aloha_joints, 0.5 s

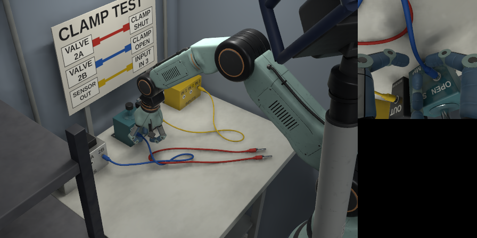R joints -4 42 80 -1 39 -18, 620 50 49, 19 1 -98, 90 39 18, 29, tips 0 -22 133, 19 11 132, -20 12 133. Torso joints 274. Base. Camera -191 727 954, 55 -57 -62, -72 -70 0
[-0.078, 0.737, 1.393, -0.017, 0.683, -0.316, 0.20, 0.000, -0.022, 0.133, 0.019, 0.011, 0.132, -0.020, 0.012, 0.133, 0.274, 0.000, 0.000, 0.000]

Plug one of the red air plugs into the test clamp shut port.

[-0.059, 0.641, 1.500, -0.018, 0.688, -0.258, 0.18, 0.000, -0.021, 0.132, 0.018, 0.011, 0.132, -0.018, 0.011, 0.133, 0.274, 0.000, 0.000, 0.000]
